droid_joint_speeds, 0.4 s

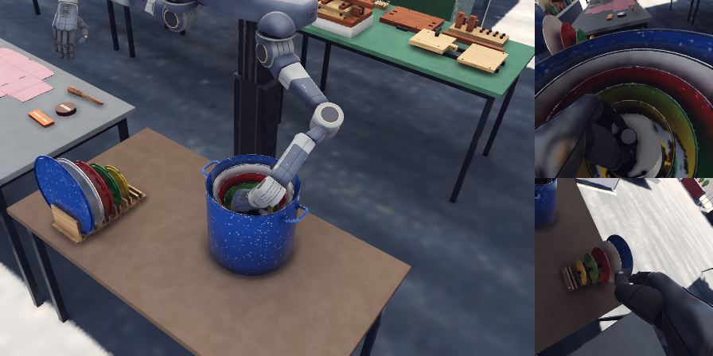R joints 86 92 -60 91 107 -94 -24, 401 -403 521, -11 -8 -99, 81 56 -14, 19, tips 51 87 76, 21 120 117, 4 123 122, -13 124 115, -30 109 99. L joints 70 64 -100 61 108 -87 -79, 368 346 172, -41 -4 -91, -23 97 7, 11, tips 15 -27 124, 16 -62 124, 7 -45 62, -10 -43 56, -22 -42 51. Torso joints 671. Base. Camera 1377 1083 1345, -64 -43 -64, -59 81 5

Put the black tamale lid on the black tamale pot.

[0.01, -0.01, 0.00, 0.01, 0.00, 0.00, 0.00, 0.80, 0.000, 0.000, 0.000, 0.000, 0.000, 0.000, 0.000, 0.000, 0.000, 0.000, 0.000, 0.000, 0.000, 0.000, 0.000, 0.00, 0.03, -0.04, 0.02, 0.04, 0.02, 0.01, 0.82, -0.005, 0.057, 0.015, -0.005, -0.044, 0.012, 0.000, 0.000, 0.000, 0.000, 0.000, 0.000, 0.000, 0.000, 0.000, 0.003, 0.000, 0.000, 0.000]
